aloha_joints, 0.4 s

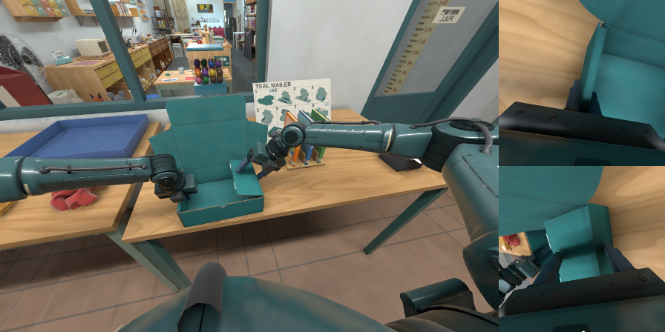R joints 88 45 -100 97 101 -44 47, 524 -100 93, 22 56 -80, 3 -83 -56, 79. L joints 92 32 -114 100 67 -62 79, 518 130 26, 35 1 -94, 3 -100 0, 9. Torso joints 337. Base. Head -11 41. Camera 112 -17 492, 74 -15 -66, -20 -98 0
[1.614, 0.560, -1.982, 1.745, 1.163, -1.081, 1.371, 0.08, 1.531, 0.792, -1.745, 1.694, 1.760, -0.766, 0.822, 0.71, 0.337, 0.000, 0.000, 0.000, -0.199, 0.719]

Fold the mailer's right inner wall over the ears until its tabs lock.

[1.618, 0.562, -1.977, 1.746, 1.171, -1.082, 1.368, 0.00, 1.698, 0.500, -1.999, 1.700, 1.334, -1.020, 1.271, 0.46, 0.334, 0.000, 0.000, 0.000, -0.198, 0.719]
